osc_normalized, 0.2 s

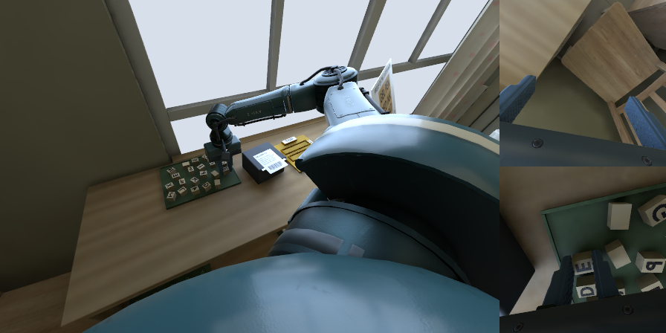R 452 -363 810, 0 0 -100, 40 92 0, 23. L 549 172 1050, 0 0 -100, 0 100 0, 110. Base. Head -50 45. Camera 82 -62 1292, 46 -54 -71, -76 -65 0

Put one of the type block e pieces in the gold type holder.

[0.000, 0.000, 0.073, 0.000, 0.000, 0.000, 1.00, 0.000, 0.000, 0.000, 0.000, 0.000, 0.000, -1.00, 0.000, 0.000, 0.000, 0.000, 0.000]
